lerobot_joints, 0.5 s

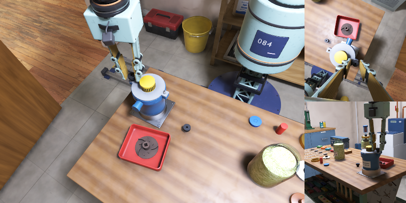R joints 31 35 112 0 33 133, 631 -360 983, 0 0 -100, 27 -96 0, 37. Torso joints 157. Camera 955 -18 1481, -43 -36 -83, -51 85 -11
{"j1.pos": 30.9, "j2.pos": 34.9, "j3.pos": 112.3, "j4.pos": 0.0, "j5.pos": 32.9, "j6.pos": 133.2, "grip.pos": 21, "t1.pos": 157.2}

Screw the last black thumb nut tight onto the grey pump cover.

{"j1.pos": 30.6, "j2.pos": 33.2, "j3.pos": 111.7, "j4.pos": -0.1, "j5.pos": 35.3, "j6.pos": 127.4, "grip.pos": 21, "t1.pos": 157.3}
